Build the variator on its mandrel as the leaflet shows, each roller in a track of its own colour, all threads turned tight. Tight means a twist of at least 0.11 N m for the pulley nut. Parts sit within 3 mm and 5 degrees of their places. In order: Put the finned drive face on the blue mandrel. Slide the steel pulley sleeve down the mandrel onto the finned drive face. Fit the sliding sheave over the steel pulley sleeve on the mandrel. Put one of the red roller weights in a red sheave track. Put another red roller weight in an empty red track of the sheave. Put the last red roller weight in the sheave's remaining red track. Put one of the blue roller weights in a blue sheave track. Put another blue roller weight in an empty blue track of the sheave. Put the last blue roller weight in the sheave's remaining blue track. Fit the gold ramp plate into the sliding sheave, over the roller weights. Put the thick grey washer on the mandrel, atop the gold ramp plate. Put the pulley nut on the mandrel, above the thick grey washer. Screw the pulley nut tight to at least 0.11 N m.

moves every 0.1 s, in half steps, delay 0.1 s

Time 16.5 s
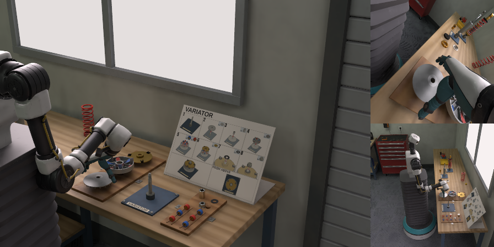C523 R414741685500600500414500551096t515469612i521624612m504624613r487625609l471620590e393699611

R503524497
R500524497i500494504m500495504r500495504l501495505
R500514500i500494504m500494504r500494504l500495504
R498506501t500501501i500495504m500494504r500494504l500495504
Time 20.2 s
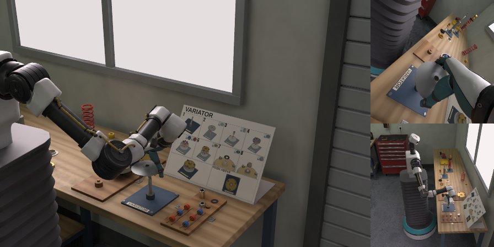C523 R466723663499600500414499551096t515489622i522616618m504615620r488611618l472608599e443672590

hold
hold
hold
R503500500
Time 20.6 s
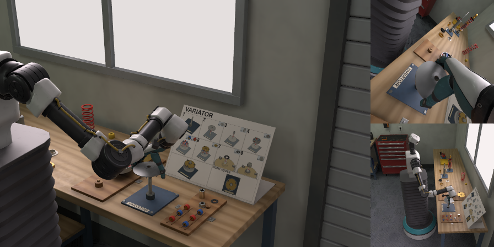C523 R466723663500600500414500551096t515489622i521616618m504615620r488611618l472608599e442672591

R506504500
R504512499
R499522498
R497534500
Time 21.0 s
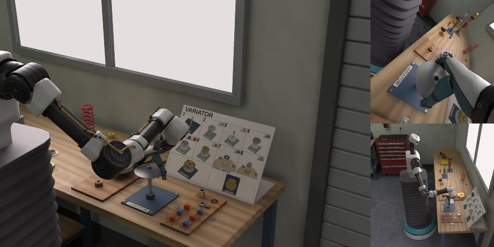C523 R467726663499600500414500551096t515490622i521616617m504615620r488611618l472608599e441673592

R497546500r500496502
R498554501
R498558501
R500554500t499517503r500494502
